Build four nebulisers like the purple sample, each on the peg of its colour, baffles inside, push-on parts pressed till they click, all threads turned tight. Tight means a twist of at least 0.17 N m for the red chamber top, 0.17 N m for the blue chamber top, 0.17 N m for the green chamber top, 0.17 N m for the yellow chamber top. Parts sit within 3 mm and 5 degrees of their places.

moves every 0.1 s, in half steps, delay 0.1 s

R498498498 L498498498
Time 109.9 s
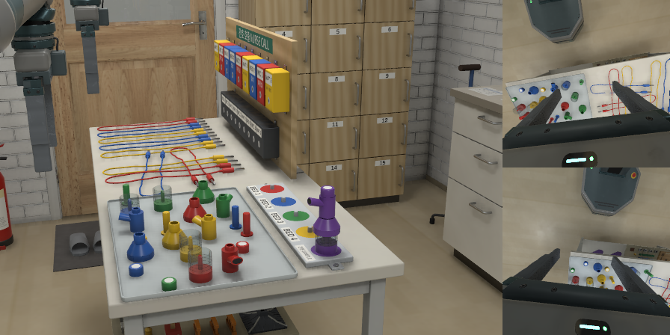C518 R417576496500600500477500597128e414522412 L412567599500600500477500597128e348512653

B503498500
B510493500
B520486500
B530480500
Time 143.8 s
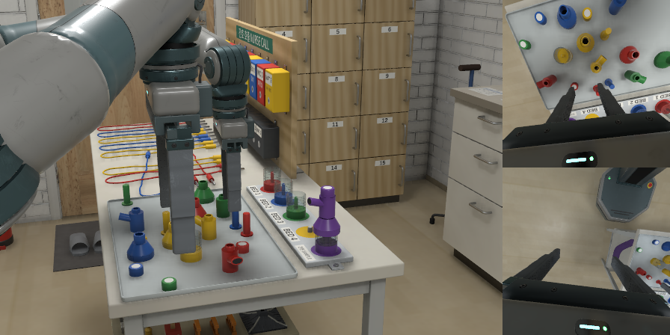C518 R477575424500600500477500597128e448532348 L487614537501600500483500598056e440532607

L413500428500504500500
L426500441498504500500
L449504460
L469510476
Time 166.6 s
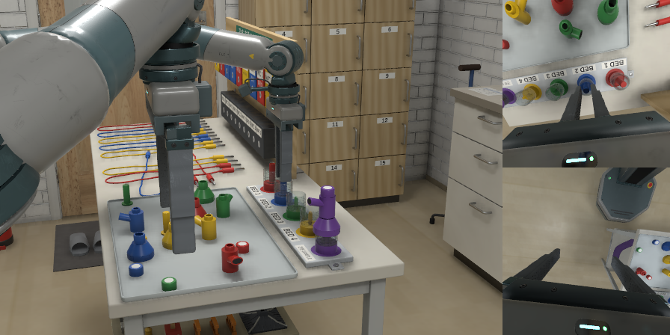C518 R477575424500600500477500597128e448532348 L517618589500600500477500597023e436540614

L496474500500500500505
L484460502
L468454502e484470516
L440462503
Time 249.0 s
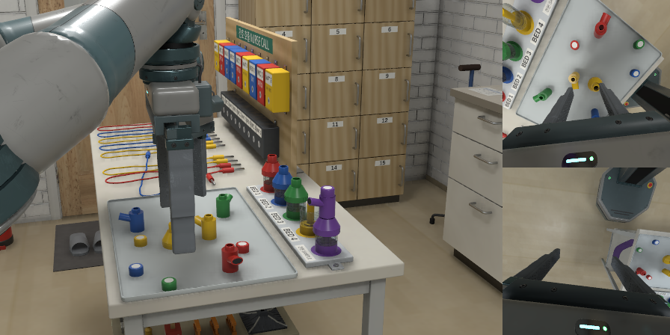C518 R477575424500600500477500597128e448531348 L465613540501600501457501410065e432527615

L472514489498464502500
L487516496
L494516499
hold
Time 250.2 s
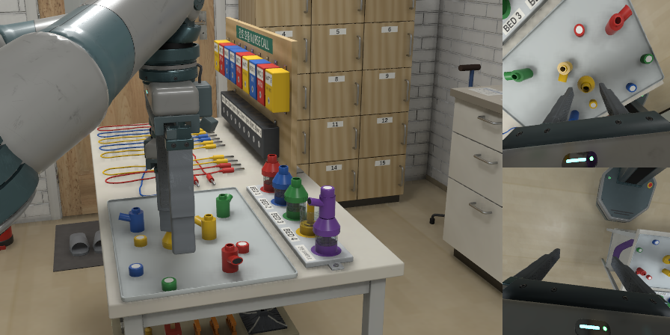C518 R477575424500600500477500597128e448531348 L461624538500600500479500402065e434533615

L498550500
L498534500
hold
L498506502500500498460
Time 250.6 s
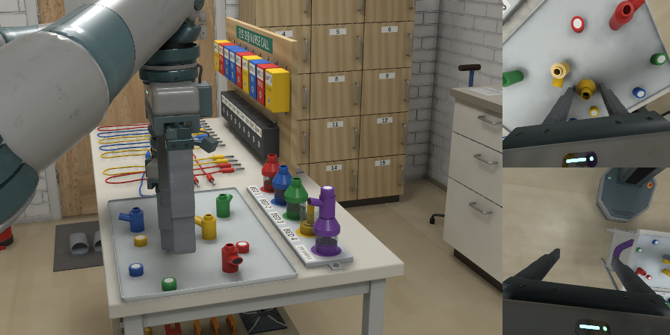C518 R477575424500600500477500597128e448531348 L461633538500600500479501402065e435539614

L498500502500500500460
L498498500500500500460
L498498500500500500490
L498496500500500500490
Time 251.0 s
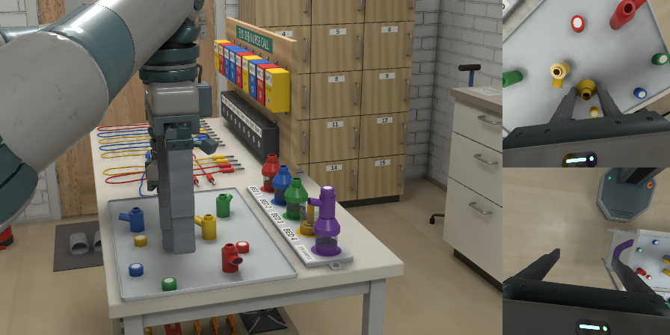C518 R477575424500600500477500597128e448531348 L461633538500600501479501402049e435539614

L498486502500500500490
L498470502
L502442502498496500500
L508420501500490500500
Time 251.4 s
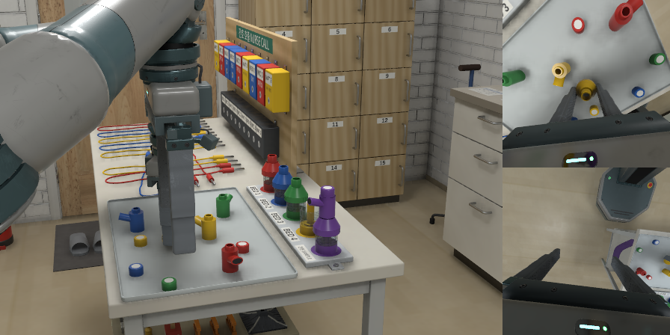C518 R477575424500600500477500597128e448531348 L461628538500600500479500402049e435536615

L525416503500472500500
L543430507500452500500e499456490
L572452511500424500500e506470485
L594472515500402500500e517482474
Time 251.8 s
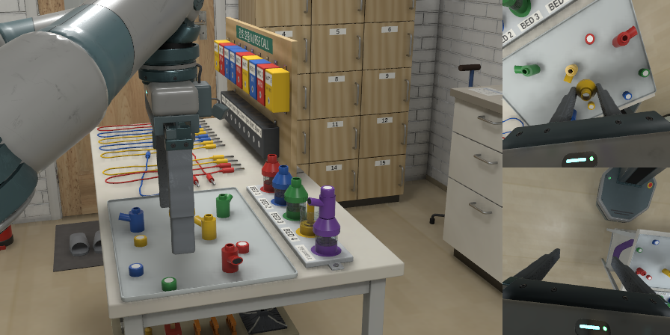C518 R477575424500600500477500597128e448531348 L466617538500600500499500400049e434530614

L611482517500388500500e524490467
L615486516502382498500
L615484516502380498500
L615484516502378498500
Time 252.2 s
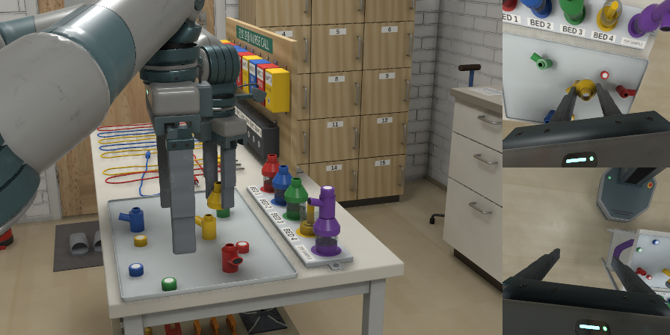C518 R478575424500600500477500597128e448532348 L486613541499600500563501422049e437527609

L617484518502378498500
L617484518502378498500
L617486518502378498500
L613486516502382498500
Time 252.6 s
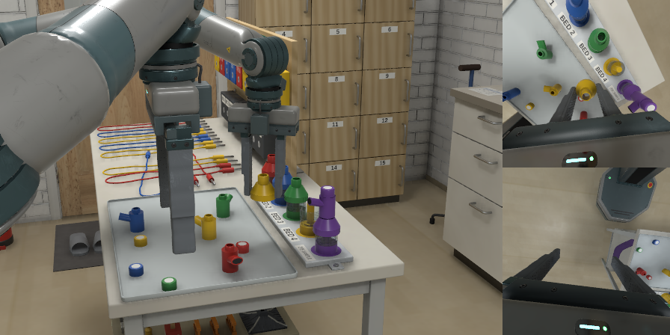C518 R477575424500600500477500597128e448532348 L507610544498600500599502487049e444527599

L601490516502394498500
L584496512501412496500
L558504509501438496500
L533512506502462498500
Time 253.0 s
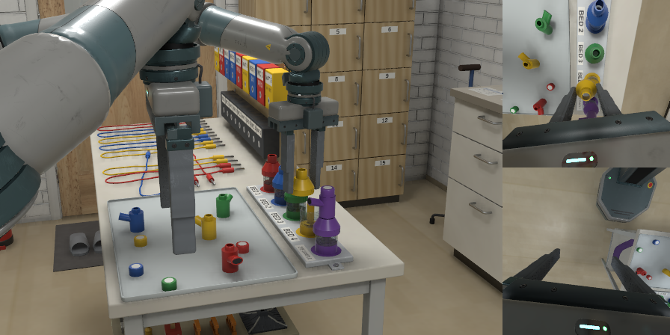C518 R478576424500600500477500597128e448532348 L525609546499600500588501548049e450529587

L513516504
L502516504
L498510502
hold
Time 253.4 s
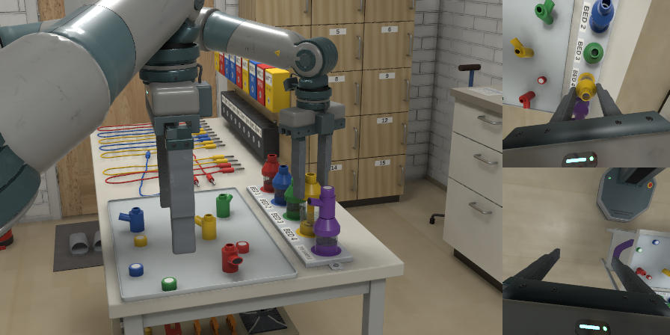C518 R477575424500600500477500597128e448532348 L528612546499600501581500558049e452532583

hold
hold
L498514500
L498528500
L498532500
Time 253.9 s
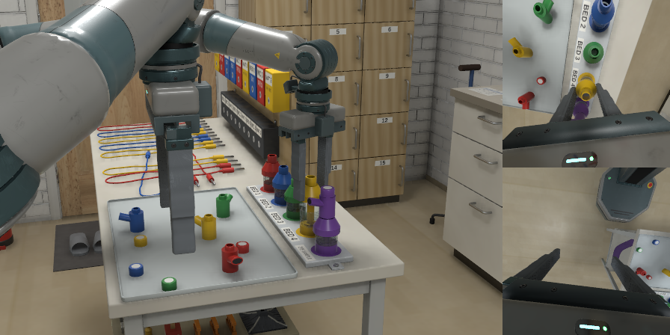C518 R477575424500600500477500597128e448532348 L528614546499600501582500558049e453532583

L498526500
L496518500
L496516500
L496512500
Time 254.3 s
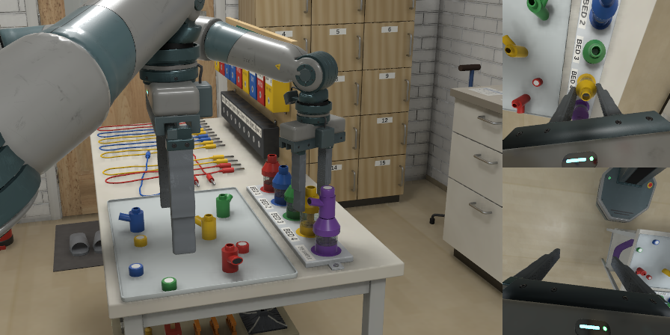C518 R477575424500600500477500597128e448532348 L528619546499600501582500558049e453535582

L496510502500504498500
L496504500498528500500
L496504500500560500500
L496504500500594500500
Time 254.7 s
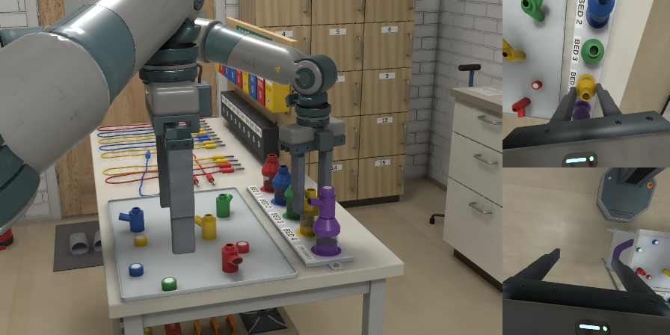C518 R477575424500600500477500597128e448532348 L528620546499600500587500550049e453536583

L496504500500616500500
L496504500500628500500
L498504500500632500500
L498504500498634500500e502512498
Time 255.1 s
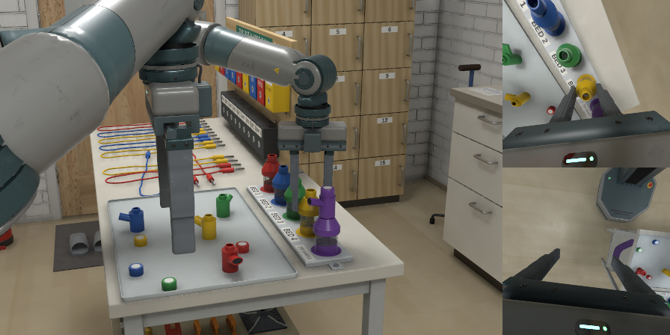C518 R477575424500600500477500597128e448532348 L528620546500600501599501483049e453538583

L498504500498634500500
L498504500500634500500
L498504500500634500500
L498504500498634500500
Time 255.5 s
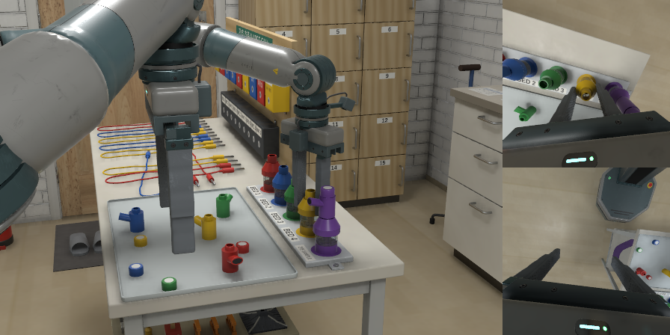C518 R477575424500600500477500597128e448531348 L528620546500600501555501416049e453539584

L498504500498634500500
L498502500500636500500
L498502500500636500500
L498502500500634500500
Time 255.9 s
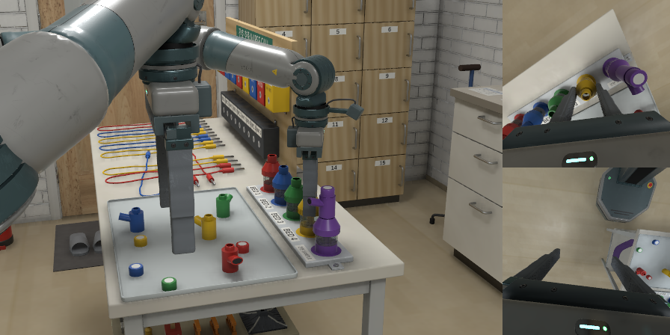C518 R477575424500600500477500597128e448531348 L528620546501600501476501403049e453541585

L498502498500634500500
L498502498500634500500
L498502498500634500500
L498502498500634500500
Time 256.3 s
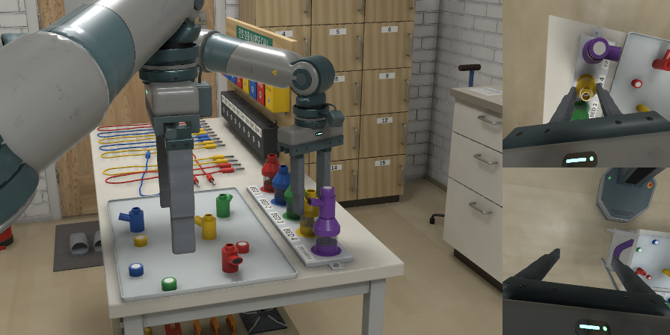C518 R477575424500600500477500597128e448531348 L528620547501600500408501461049e452543586

L498502498500634500500
L498502498500636500500
L498502498500636500500
L498502498500634500500
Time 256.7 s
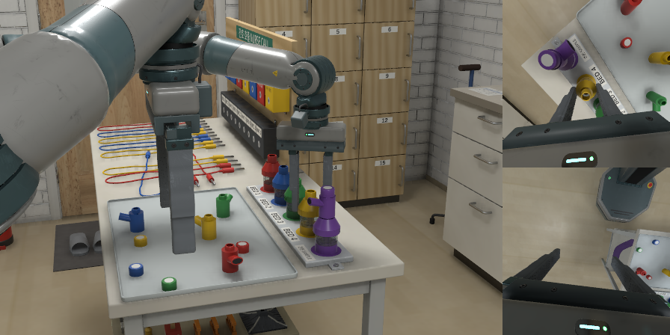C518 R477575424500600500477500597128e448531348 L528621547500600500405500531049e452544586

L496502499500634500500
L496502499500634500500
L496500499500634500500e505504489
L496500499500634500500
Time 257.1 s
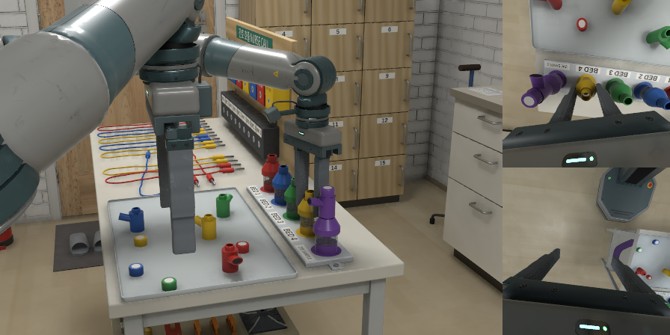C518 R477575424500600500477500597128e448531348 L528621546500600499458501591049e452545586

L496500499500628500500
L496500499500590500500
hold
L496500499500514500500
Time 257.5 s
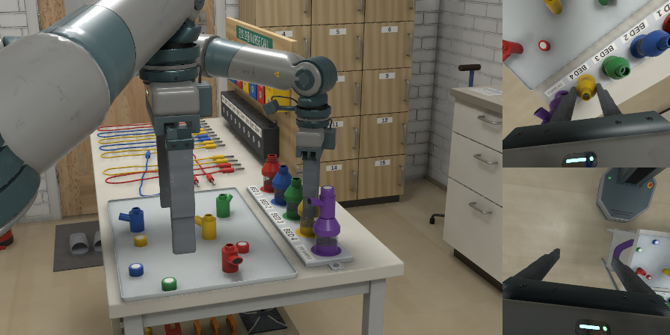C518 R477575424500600500477500597128e448532348 L528621546499600500523501597049e453545585

hold
hold
L496498500
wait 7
L496498500500500500510
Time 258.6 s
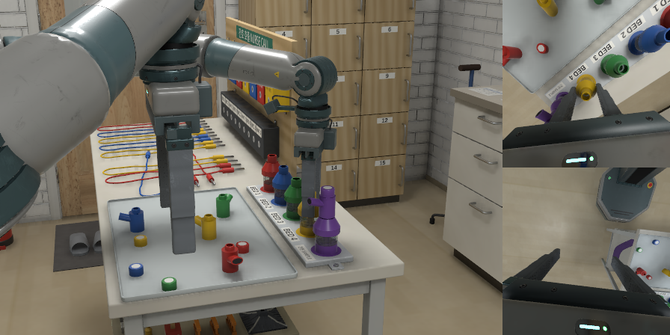C518 R477575424500600500477500597128e448532348 L528621546499600500526501596049e453545585

L496498500500500500509
hold
L498498502500482500500
L498500500500454500500
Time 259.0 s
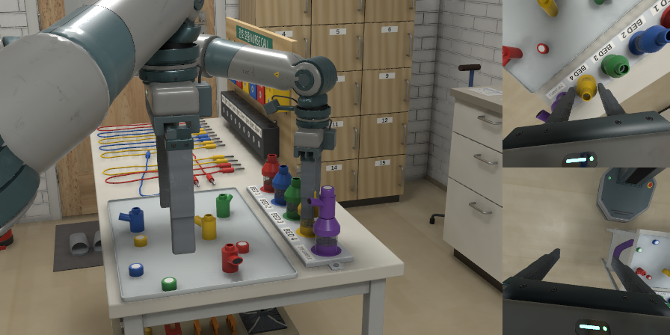C518 R477575424500600500477500597128e448532348 L528621546499600500524501597058e453545585

L496500500500422500500
L496498500500398500500
L496498502500384500500
L498498500500378500500
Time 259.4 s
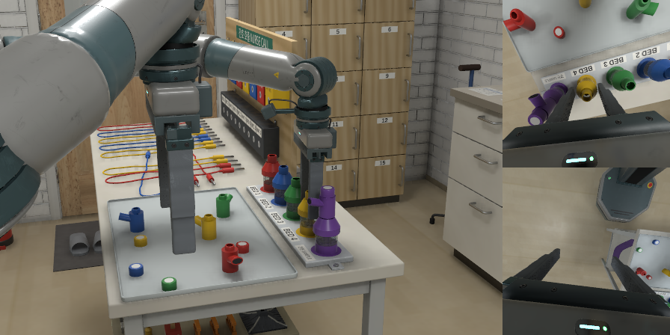C518 R477575424500600500477500597128e448532348 L528621546499600500477500597058e453545585

L498498500500376500500
L498498500500376500500
L498498500500376500500
L496498502500376500500
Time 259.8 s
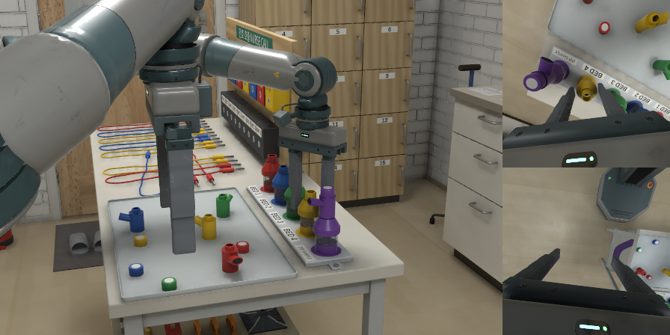C518 R477575424500600500477500597128e448532348 L528621546500600500416500555058e453545585

L498498502500376498500
L498498502500376498500
L498498500500376500500e501490492
L496498500500376500500
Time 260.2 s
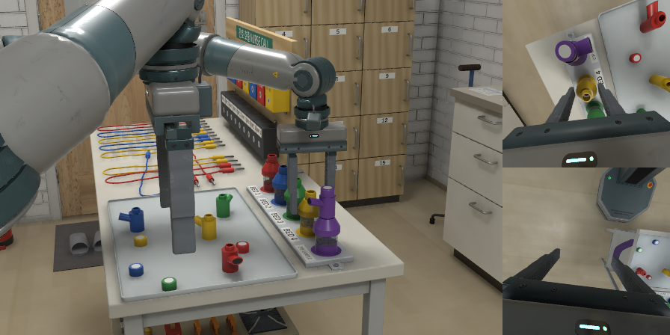C518 R477575424500600500477500597128e448532348 L529621546501600500402500481058e452544586

L496498500500376500500
L496498500500376500500
L498496502500376500500
L498496502500376500500
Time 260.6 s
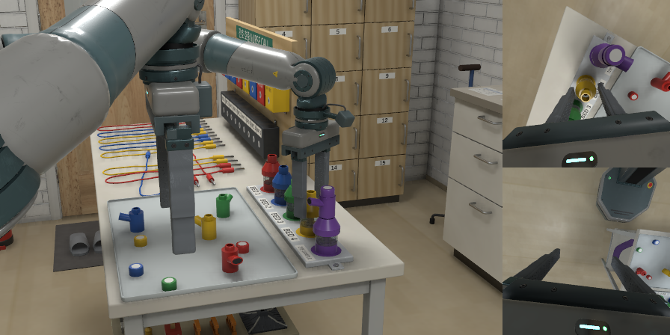C518 R477575424500600500477500597128e448532348 L528621546500600500443500418058e453542585

L498498502500376500500
L496500500500376498500
L496498500500388498500
L496498502500406500500
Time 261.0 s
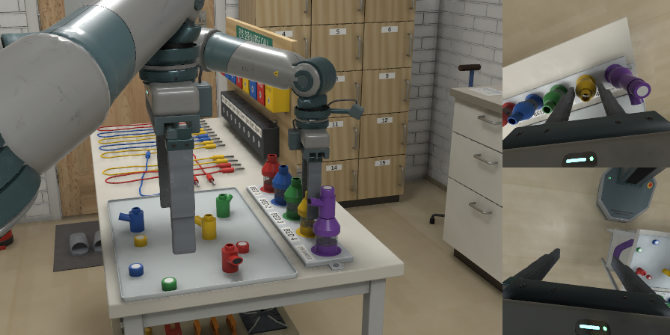C518 R477575424500600500477500597128e448532348 L528621546500600500515500401058e453541585

L496498502500438500500
L498498500500468500500
hold
hold
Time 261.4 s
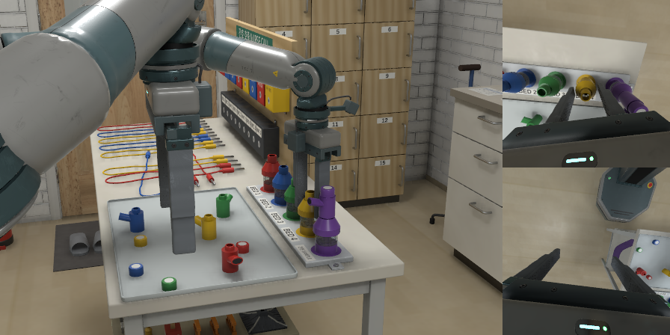C518 R477575424500600500477500597128e448532348 L528621546500600500549500413058e453541585

L496498502
L496498502500500500460
L496498502500500500460
L498498500500500500460
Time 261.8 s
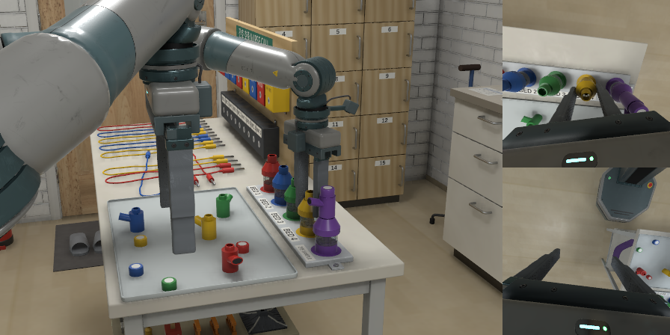C518 R477575424500600500477500597128e448532348 L528621546500600500550500413049e453541585

L498498500500500500490
L498498500500506500490
L498498500500532500490
L498498500500562500500
L498498500500594500500
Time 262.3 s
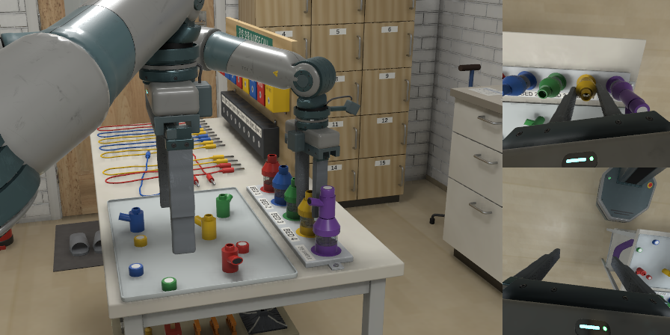C518 R477575424500600500477500597128e448532348 L528621546500600501540501408049e453541585

L498498500500614500500
L498498500500624500500
L498498500500626500500
L498498498500626500500
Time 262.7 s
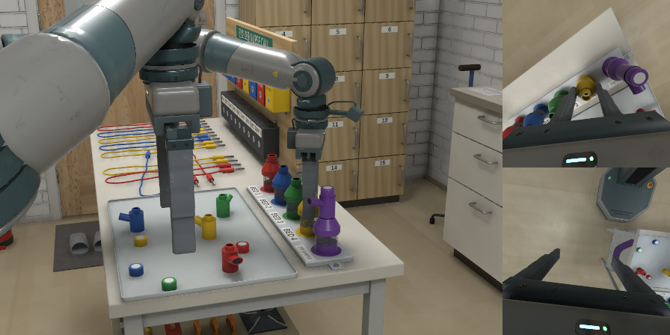C518 R477575424500600500477500597128e448532348 L528621546500600500473500404049e453542585

L498498498500626500500
L498498498500626500500
L498498498500628500500
L498498498500628500500
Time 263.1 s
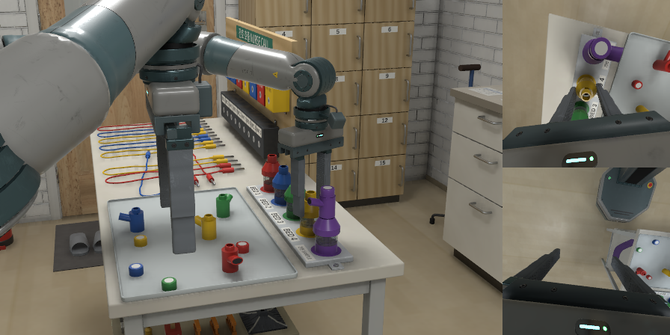C518 R477575424500600500477500597128e448532348 L528621547500600500414500450049e453544585

L498498498500628498500
L498498498500626498500e503500494
L498498498500626500500
L498498498500626500500
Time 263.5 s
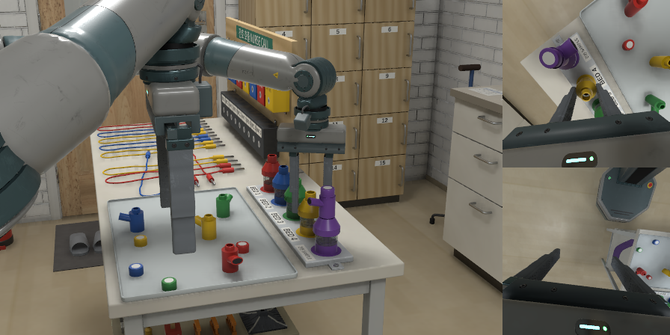C518 R477575424500600500477500597128e448532348 L528621547500600500403500525049e453545586

L498498498498628500500
L496498499498628500500
L496498499498624500500
L496498499498608500500
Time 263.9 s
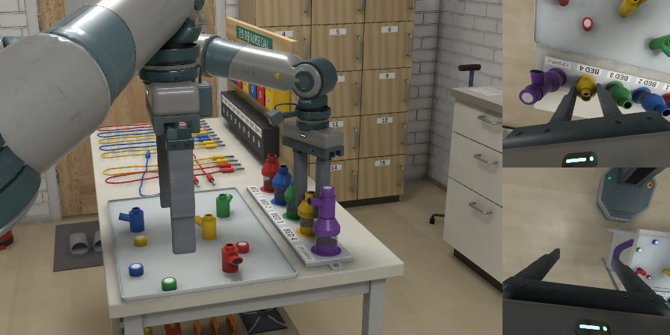C518 R477575424500600500477500597128e448532348 L528622546500600500458500591049e453545585

L496498499498590500500
L496498499498570500500
L496498499498554500500
L496498499498532500500
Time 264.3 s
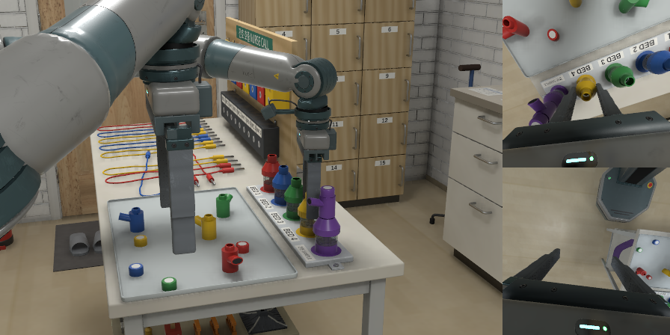C518 R477575424500600500477500597128e448532348 L528622546500600500500500600049e453546585

hold
hold
hold
L496498499498502500510
hold
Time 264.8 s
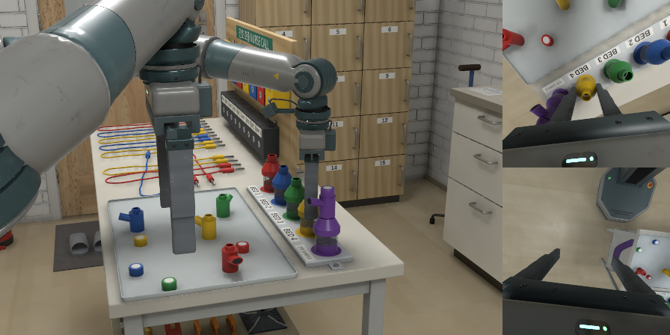C518 R477575424500600500477500597128e448532348 L528622546500600500509500600049e453546585

hold
hold
L496494502
L496484502
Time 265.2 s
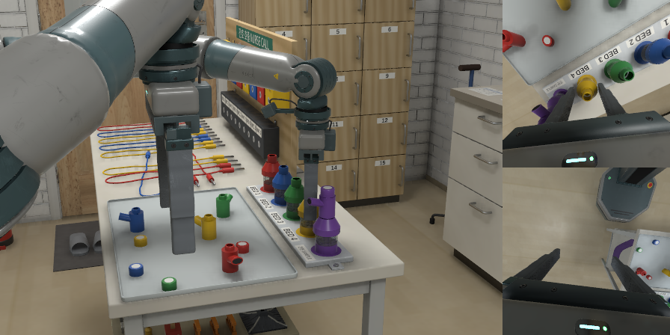C518 R477575424500600500477500597128e448532348 L528622546500600500510500599059e453546585

L498466502
L498440502
L496420499500496500500
L485414490500482500500
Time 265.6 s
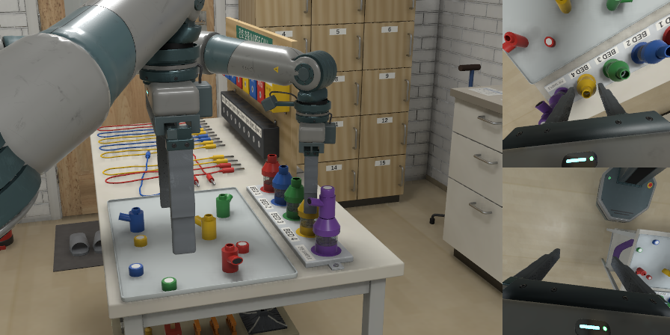C518 R477575424500600500477500597128e448532348 L528617546500600500510500599059e453543585

L471422477500464500500
L453436463500436500500
L441446449500414500500
L432466442500402500500e489464511
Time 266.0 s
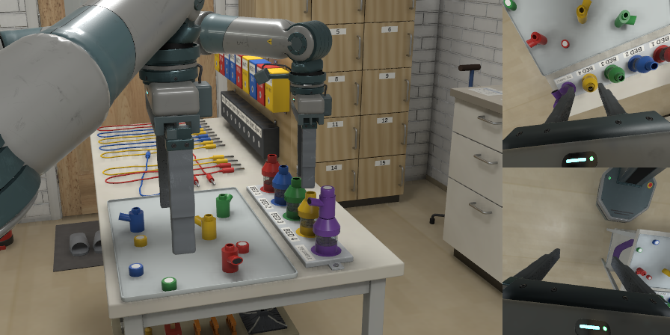C518 R477575424500600500477500597128e448532348 L523602541500600500484500599059e451533588

L430488438498398500500
L428508440498396500485e496476502
L428526440498396502500e498484498
L430536440498396502500e501488492
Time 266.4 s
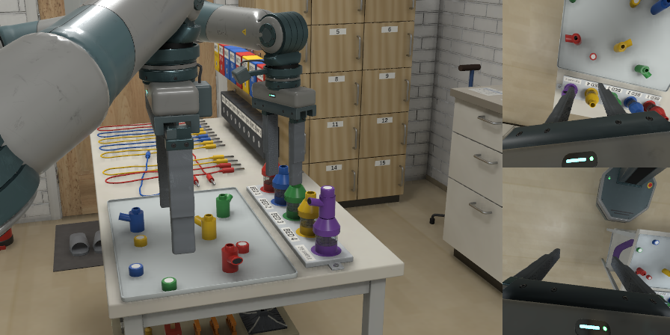C518 R477575424500600500477500597128e448532348 L513600532501600500435501576054e449529590

L430542438498396500500e505500489
L430542438498396500500e506504487
L430542440498398500500e510504481
L432540442498400500500
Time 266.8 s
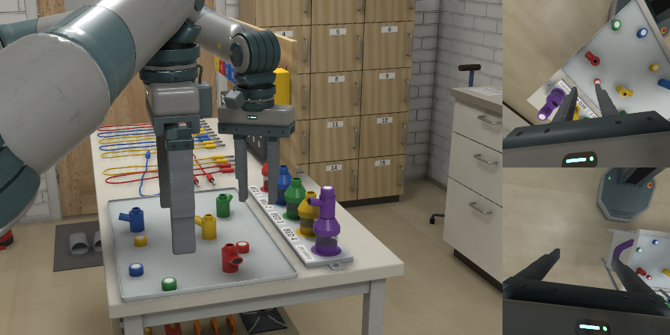C518 R477575424500600500477500597128e448532348 L501607521501600500402501521044e449527588

L442538451500414500500
L457530465500438500500
L473524481500462500500
L487520492498482500500
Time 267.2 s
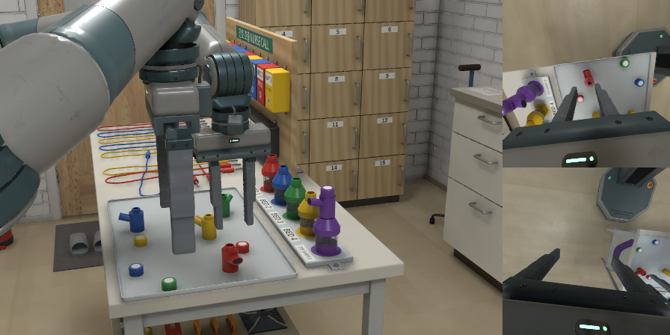C518 R477575424500600500477500597128e448532348 L490614511501600501406501466044e451528584

L494516499
L496510500
hold
hold
